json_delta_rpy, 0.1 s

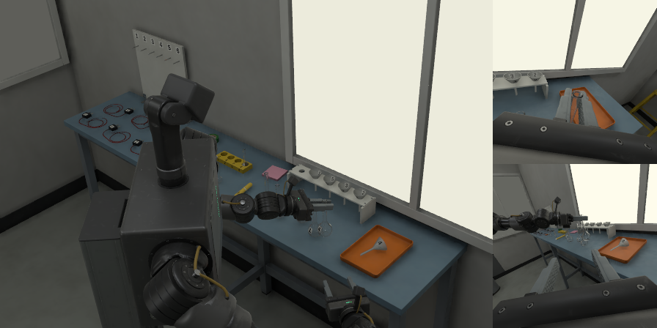R 438 169 162, -14 99 -5, 99 15 0, 60. L 450 511 185, 95 22 -22, 23 -97 0, 13. Camera 255 -1167 1444, -3 84 -54, 100 -1 -7

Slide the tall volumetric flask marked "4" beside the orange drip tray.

{"left": {"position": {"x": 2.6, "y": 0.8, "z": -12.0}, "grip": 0.08}}
